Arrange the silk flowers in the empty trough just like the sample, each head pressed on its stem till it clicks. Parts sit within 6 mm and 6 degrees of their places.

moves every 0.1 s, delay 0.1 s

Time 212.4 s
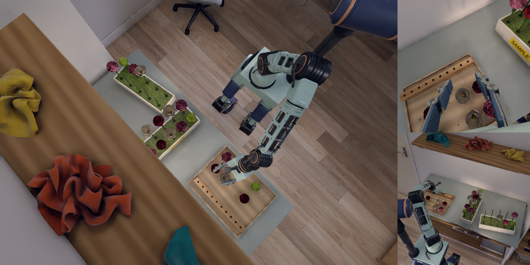C579 R532764245454585475451500587062e595659332

R543524474500493499500
R542523475500493499500
R543523476500493499500
R544522476500493499500
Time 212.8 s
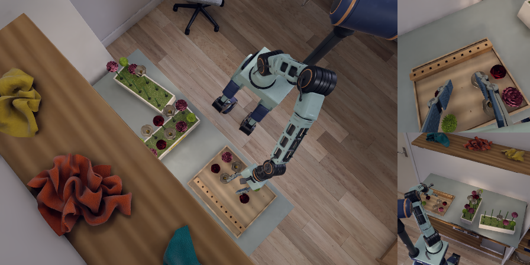C579 R550774233458586471442500582062e601665324

R543520478500492499500
R538517480500493499500
R528513485500494499500
R518510491500495499500
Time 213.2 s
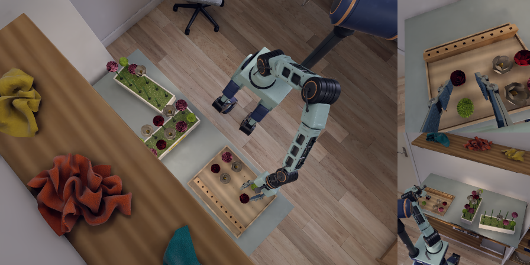C579 R566782225462586467435500576062e608671318

R508504495
hold
R500500500500500500500
hold
R499501500
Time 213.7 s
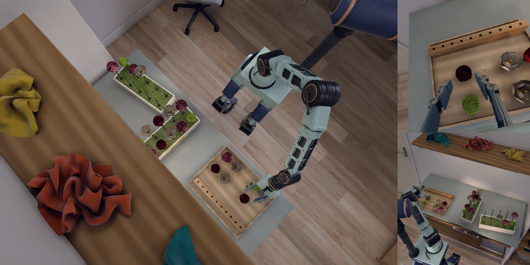C579 R571784222463587466432500573062e609673317

R496506497
R493511494
R491517492
R490521491
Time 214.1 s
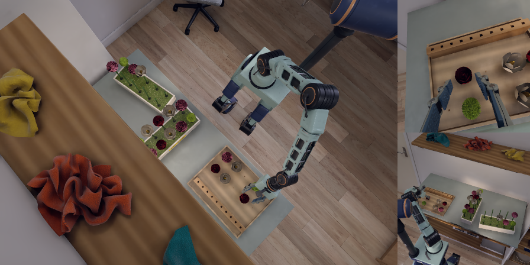C579 R569788220463587466432500573062e608675315

R491523491
R492519492
R494515495
R496510496
